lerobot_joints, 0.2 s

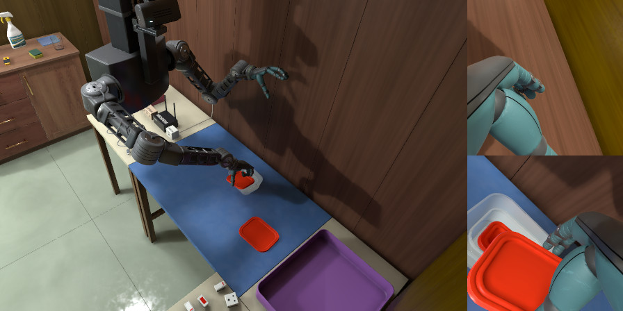R joints 82 15 -116 77 76 -22 -2, 571 55 118, 19 -5 -98, 31 95 1, 95, tips 15 -9 124, 24 101 125, 7 102 125, -10 41 62. L joints 18 25 0 130 16 -41 28, 590 242 557, 88 -28 -38, -43 -10 -90, 96, tips 15 12 123, 21 -106 124, 4 -106 125, -13 -107 122. Torso joints 448. Base. Camera 1040 -880 1312, -35 62 -70, 84 54 6
{"right_j1.pos": 81.8, "right_j2.pos": 14.6, "right_j3.pos": -116.0, "right_j4.pos": 76.8, "right_j5.pos": 76.4, "right_j6.pos": -22.4, "right_j7.pos": -1.8, "right_grip.pos": 99, "right_thumb_x.pos": 14.9, "right_thumb_y.pos": -8.7, "right_thumb_z.pos": 123.6, "right_index_x.pos": 24.0, "right_index_y.pos": 100.9, "right_index_z.pos": 124.8, "right_middle_x.pos": 6.7, "right_middle_y.pos": 102.5, "right_middle_z.pos": 125.2, "right_ring_x.pos": -9.8, "right_ring_y.pos": 40.8, "right_ring_z.pos": 61.8, "left_j1.pos": 17.8, "left_j2.pos": 25.0, "left_j3.pos": 0.0, "left_j4.pos": 130.2, "left_j5.pos": 15.7, "left_j6.pos": -41.0, "left_j7.pos": 28.1, "left_grip.pos": 100, "left_thumb_x.pos": 15.0, "left_thumb_y.pos": 12.0, "left_thumb_z.pos": 123.1, "left_index_x.pos": 21.1, "left_index_y.pos": -105.7, "left_index_z.pos": 124.2, "left_middle_x.pos": 4.0, "left_middle_y.pos": -106.2, "left_middle_z.pos": 125.3, "left_ring_x.pos": -12.6, "left_ring_y.pos": -106.9, "left_ring_z.pos": 121.5, "t1.pos": 448.5, "forward.pos": 0.0, "left.pos": 0.0, "turn_left.pos": 0.0}

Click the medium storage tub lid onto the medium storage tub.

{"right_j1.pos": 79.8, "right_j2.pos": 7.6, "right_j3.pos": -115.2, "right_j4.pos": 71.2, "right_j5.pos": 70.6, "right_j6.pos": -23.2, "right_j7.pos": 3.4, "right_grip.pos": 84, "right_thumb_x.pos": 16.0, "right_thumb_y.pos": -2.0, "right_thumb_z.pos": 124.9, "right_index_x.pos": 23.6, "right_index_y.pos": 95.8, "right_index_z.pos": 125.8, "right_middle_x.pos": 6.7, "right_middle_y.pos": 100.8, "right_middle_z.pos": 125.3, "right_ring_x.pos": -9.8, "right_ring_y.pos": 40.8, "right_ring_z.pos": 61.9, "left_j1.pos": 17.4, "left_j2.pos": 25.0, "left_j3.pos": 0.1, "left_j4.pos": 130.2, "left_j5.pos": 15.7, "left_j6.pos": -40.6, "left_j7.pos": 28.1, "left_grip.pos": 100, "left_thumb_x.pos": 15.0, "left_thumb_y.pos": 12.0, "left_thumb_z.pos": 123.1, "left_index_x.pos": 21.1, "left_index_y.pos": -105.6, "left_index_z.pos": 124.2, "left_middle_x.pos": 4.0, "left_middle_y.pos": -106.2, "left_middle_z.pos": 125.3, "left_ring_x.pos": -12.6, "left_ring_y.pos": -106.9, "left_ring_z.pos": 121.5, "t1.pos": 450.9, "forward.pos": 0.0, "left.pos": 0.0, "turn_left.pos": 0.0}
